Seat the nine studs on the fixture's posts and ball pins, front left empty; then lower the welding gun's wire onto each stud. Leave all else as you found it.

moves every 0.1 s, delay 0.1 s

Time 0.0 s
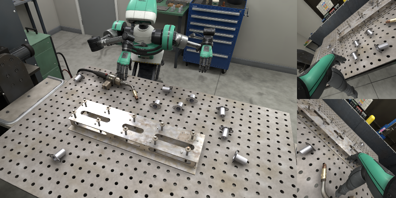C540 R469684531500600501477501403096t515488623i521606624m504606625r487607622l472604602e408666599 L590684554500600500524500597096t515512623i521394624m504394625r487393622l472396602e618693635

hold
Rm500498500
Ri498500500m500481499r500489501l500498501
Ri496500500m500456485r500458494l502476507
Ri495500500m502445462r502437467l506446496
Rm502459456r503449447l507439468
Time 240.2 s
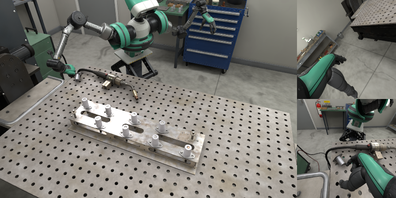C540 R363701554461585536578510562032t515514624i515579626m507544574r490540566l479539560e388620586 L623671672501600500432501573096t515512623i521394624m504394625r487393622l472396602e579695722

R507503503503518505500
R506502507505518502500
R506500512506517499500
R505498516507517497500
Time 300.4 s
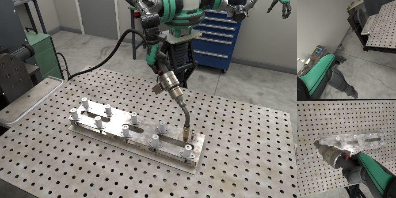C540 R521624455569568525438573471005t521547620i518578624m504556624r488561621l472565609e486569534 L713614602501600500449500586096t515512623i521394624m504394625r487393622l472396602e677634666

R451492530496503499500
R453496528
R462500524497502500500
R471502519
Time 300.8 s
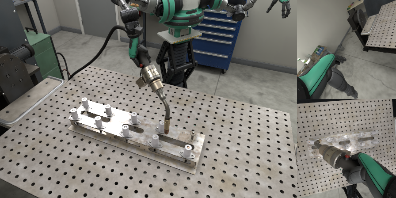C540 R501624466571567521438573472005t521547620i518579624m504556624r488561621l472565609e468573547 L712614603501600500449501586096t515512623i521394624m504394625r487393622l472396602e677634666

R480501514497501500500
R486500511e490501512
R493497507e496496507
Re500496502
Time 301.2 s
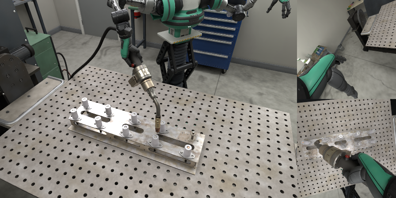C540 R493627471572567520438574473005t521547620i518579624m504556624r488561621l472565609e460579554 L712614603501600500449500586096t515512623i521394624m504394625r487393622l472396602e677634666

hold
hold
hold
hold
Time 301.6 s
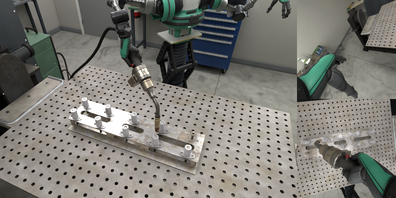C540 R492627472571567520438574473005t521547620i518579624m504556624r488561621l472565609e460579554 L712614603501600500449501586096t515512623i521394624m504394625r487393622l472396602e677634666

hold
R501493501
hold
hold
